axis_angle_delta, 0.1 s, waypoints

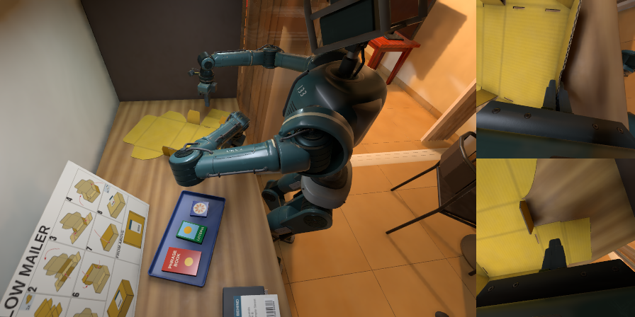R 551 -159 98, 1 1 -100, 13 -99 -1, 0. L 373 25 43, 35 -17 -92, -93 -12 -34, 3. Base. Camera 84 661 743, 22 -63 -74, -92 -39 6

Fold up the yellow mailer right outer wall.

right position: -3.1 -8.9 -3.6; rotation: 0.36 0.73 -0.59 0.6; gripper: 0.0
left position: -0.1 0.1 -1.3; rotation: 0.19 0.98 0.02 1.9; gripper: 0.3
base: 0.0 0.0 0.0
